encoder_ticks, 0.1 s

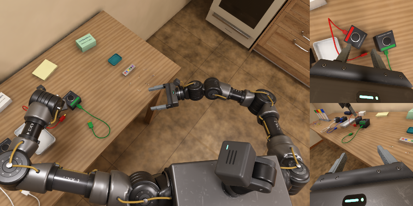R joints 68 17 -84 93 -24 6 -115, 513 143 98, 0 94 -34, 100 0 0, 92. L joints 121 79 -125 106 -68 -15 -49, 484 591 94, 38 18 -91, 30 -95 -6, 60. Torso joints 658. Camera -19 357 1172, 42 -18 -89, -12 -98 15
2826,2239,1087,3102,1774,2117,742,92,3429,2950,624,3254,1271,1880,1487,60,658

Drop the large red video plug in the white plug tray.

2826,2239,1087,3102,1774,2117,742,92,3434,2994,642,3229,1291,1971,1224,53,658
